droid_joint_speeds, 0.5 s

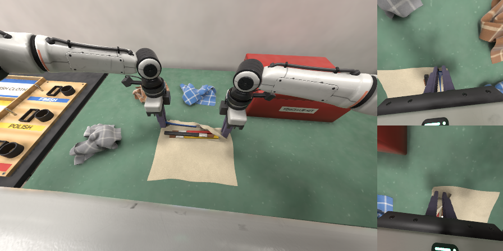R joints 85 31 -95 101 84 -84 -19, 444 -109 818, 1 0 -100, -100 1 -1, 14. L joints 98 33 -111 98 95 -73 -23, 465 148 820, 0 0 -100, 100 8 -1, 13. Torso joints 310. Base. Head 6 54. Camera 142 7 1269, 58 6 -81, 10 -99 0

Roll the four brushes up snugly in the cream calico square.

[-0.03, -0.01, -0.01, -0.04, -0.01, 0.01, 0.00, 0.89, 0.00, 0.00, 0.00, -0.01, 0.00, 0.00, 0.00, 0.91, 0.000, 0.000, 0.000, 0.000, 0.00, 0.00]
